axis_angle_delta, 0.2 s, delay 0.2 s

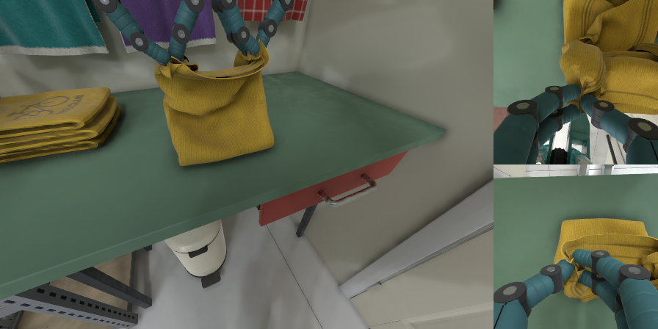R 451 -101 1017, -8 -2 -100, -17 99 -1, 0, tips 0 -10 145, 12 5 145, -12 6 147. L 437 12 1015, -9 -2 -100, 14 -99 1, 0, tips 0 13 145, 12 -3 147, -12 -2 146. Base. Head -15 42. Camera 189 -22 1044, 72 -19 -67, -26 -97 0

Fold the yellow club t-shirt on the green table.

right position: -4.6 -0.7 1.2; rotation: 0.08 -1.00 0.00 3.1; thumb: 0.0 2.1 -1.2; index: 0.0 -1.5 -0.8; middle: 0.0 -1.8 -0.9
left position: -4.6 -0.7 1.3; rotation: 0.18 -0.98 0.01 3.3; gripper: 0.0; thumb: 0.0 -2.3 -1.2; index: 0.0 2.0 -1.1; middle: 0.0 1.5 -0.8
base: 0.0 0.0 0.0
